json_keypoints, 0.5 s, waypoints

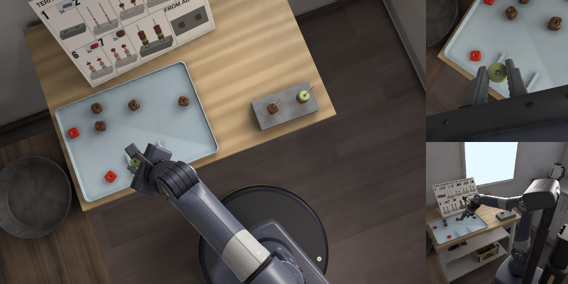R 539 80 974, 55 28 -78, 45 -89 0, 26. Base. Camera 360 -41 1869, 10 -7 -99, -66 -75 -1
{"arm": {"points": [472.1, 46.2, 1068.0, 528.2, 100.6, 974.0, 549.1, 59.2, 974.0]}, "base": [0.0, 0.0, 0.000]}

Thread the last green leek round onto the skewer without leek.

{"arm": {"points": [428.2, -50.0, 1101.0, 498.0, -17.8, 1006.2, 504.5, -61.3, 1006.4]}, "base": [0.0, 0.1, 0.000]}
